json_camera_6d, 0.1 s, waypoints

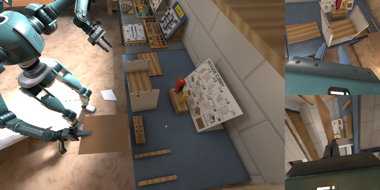R -303 218 746, 100 -6 4, 0 53 85, 3. L -216 -303 849, 66 58 47, -34 80 -50, 40. Base. Camera 1712, 1 -53 -85
{"right": {"position": [-0.303, 0.218, 0.746], "rotation": [0.073, 0.848, -0.526, 0.002, 0.527, 0.850], "gripper": 0.003}, "left": {"position": [-0.216, -0.303, 0.849], "rotation": [0.667, -0.168, -0.726, -0.343, 0.795, -0.500], "gripper": 0.040}, "base": [0.000, 0.000, 0.000]}

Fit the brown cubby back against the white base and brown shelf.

{"right": {"position": [-0.303, 0.218, 0.746], "rotation": [0.076, 0.846, -0.527, -0.009, 0.529, 0.848], "gripper": 0.000}, "left": {"position": [-0.216, -0.302, 0.849], "rotation": [0.667, -0.167, -0.726, -0.343, 0.796, -0.499], "gripper": 0.040}, "base": [-0.004, 0.007, -0.007]}
